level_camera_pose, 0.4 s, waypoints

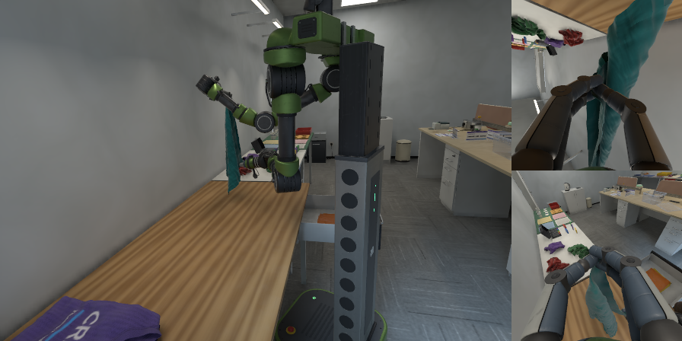R -151 29 1661, 65 33 69, 73 0 -68, 0, tips 0 -5 145, 12 -2 146, -12 4 147. L -89 401 1585, -40 25 88, -91 0 -41, 0, tips 0 2 144, 12 0 146, -12 -4 147. Base. Camera 1411, -2 27 96, 100 6 0
R462507665565533569573500432000t500500500i500500500m500500500 L478600646460525588409500459000t500500500i500500500m500500500 B500500500

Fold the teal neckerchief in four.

R462509668561536571576500435000t500523486i500484490m500479489 L476595638476525594403500475000t500478487i500518490m500519490
